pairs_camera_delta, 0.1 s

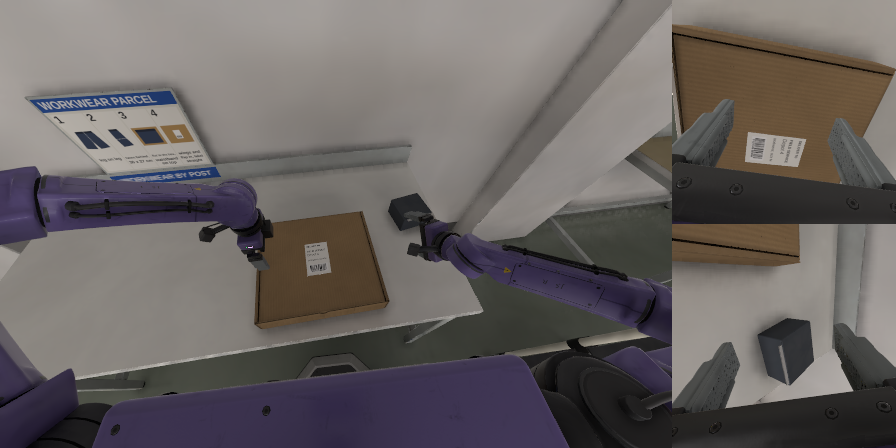R 227 22 664, -27 -21 94, -23 -93 -28, 94. L -198 67 609, -1 53 85, -16 -84 52, 93. Base. Head -6 54. Camera 741, 0 -58 -81

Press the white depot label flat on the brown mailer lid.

R: position x=+0 y=+0 z=+0 rotation rx=+0.0 ry=+0.0 rz=+0.0 | L: position x=-56 y=+1 z=-29 rotation rx=-0.4 ry=-0.3 rz=+0.3 | base forward=+0 left=+0 turn_left=+0.0 | head pan=-0.1 tilt=+0.0
